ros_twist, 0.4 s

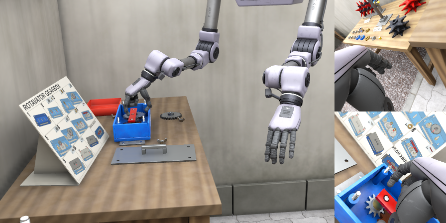R 472 -376 926, 0 0 -100, 78 -63 0, 41, tips 16 9 117, 24 86 122, 5 43 74, -11 40 66, -27 38 60. L 596 243 916, 0 0 -100, -100 0 0, 96, tips 15 12 123, 26 -105 124, 5 -106 125, -16 -106 122, -40 -102 103. Base. Camera 1624 567 1369, -79 -54 -29, -55 83 -5

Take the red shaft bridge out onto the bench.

right_twist: {linear: {x: -0.019, y: -0.025, z: -0.007}, angular: {x: 0.00, y: 0.00, z: -0.35}}
right_gripper: {position: 0.031}
right_thumb: {thumb_x: 0.001, thumb_y: 0.013, thumb_z: -0.017}
right_index: {index_x: -0.001, index_y: -0.017, index_z: -0.022}
right_middle: {middle_x: 0.000, middle_y: 0.000, middle_z: 0.000}
right_ring: {ring_x: 0.000, ring_y: 0.000, ring_z: 0.000}
right_little: {little_x: 0.000, little_y: 0.000, little_z: 0.000}
left_twist: {linear: {x: 0.000, y: 0.000, z: 0.000}, angular: {x: 0.00, y: 0.00, z: 0.00}}
left_gripper: {position: 0.096}
left_thumb: {thumb_x: 0.000, thumb_y: 0.000, thumb_z: 0.000}
left_index: {index_x: 0.000, index_y: 0.000, index_z: 0.000}
left_middle: {middle_x: 0.000, middle_y: 0.000, middle_z: 0.000}
left_ring: {ring_x: 0.000, ring_y: 0.000, ring_z: 0.000}
left_little: {little_x: 0.000, little_y: 0.000, little_z: 0.000}
cmd_vel: {linear: {x: 0.000, y: 0.000}, angular: {z: 0.000}}
